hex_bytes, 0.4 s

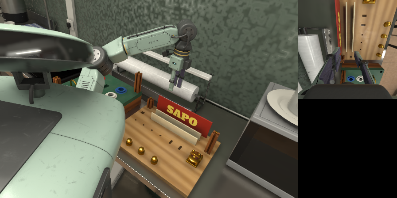R 164 452 740, 0 100 0, -61 0 -79, 40. Base. Camera 704, 6 59 80, 99 -11 0

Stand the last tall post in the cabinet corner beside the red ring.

CB08928B7800800800AA8800800800
